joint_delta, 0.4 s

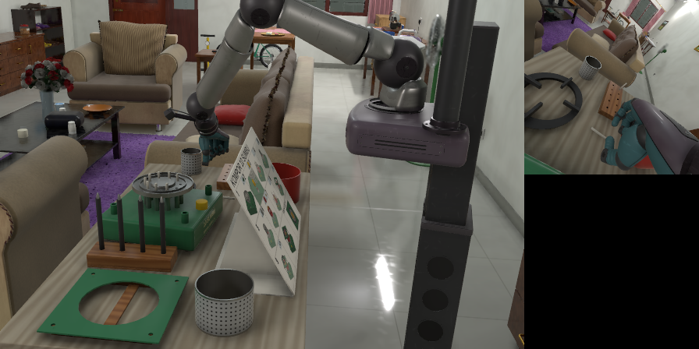R joints -25 69 -31 85 -16 35 110, 584 -82 125, 0 -2 -100, 10 -100 2, 9, tips 17 30 107, 18 65 108, 7 43 74, -10 40 66, -22 39 59. Torso joints 858. Base. Camera -37 1343 666, 29 -89 -35, -95 -31 3

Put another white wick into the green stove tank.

R535576504469514453515499t500498499i500496499m500500499r500500499l501500500 B500500500
